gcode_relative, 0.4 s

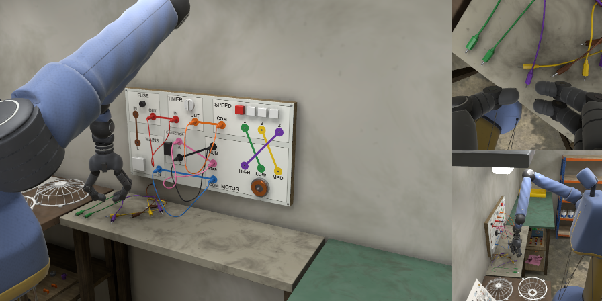R 654 143 904, 4 2 -100, 62 -79 1, 21, tips 0 -23 159, 15 21 160, -15 21 160. Base. Camera -398 -933 1526, 83 48 -29, 50 -87 -1

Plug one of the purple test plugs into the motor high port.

G91 G1 X7.6 Y-1.7 Z-65.8 A3.1 B-5.3 C-4.9 S20.9
